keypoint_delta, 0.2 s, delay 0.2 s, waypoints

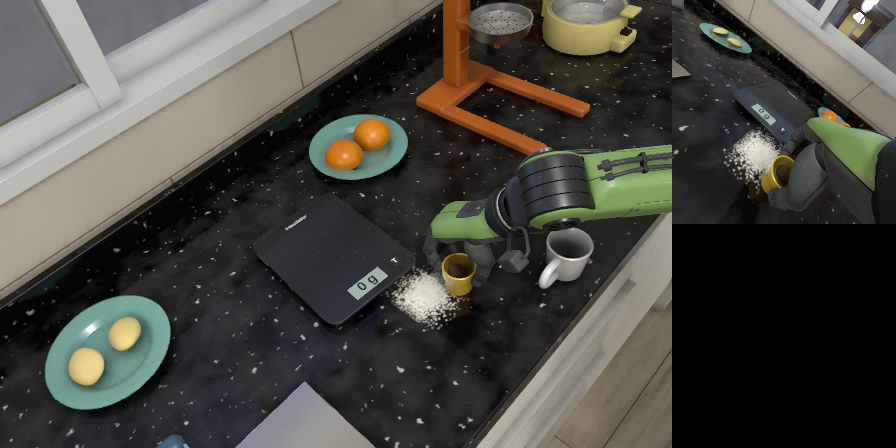R 80 637 480, 0 100 0, -78 0 63, 40, tips 15 18 124, 21 73 125, 4 74 125, -12 69 122. Camera 675, -11 73 68, 99 14 0

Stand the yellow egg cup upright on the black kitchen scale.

R491469504487501509511501490t500510499i500493499m500495500r500498500
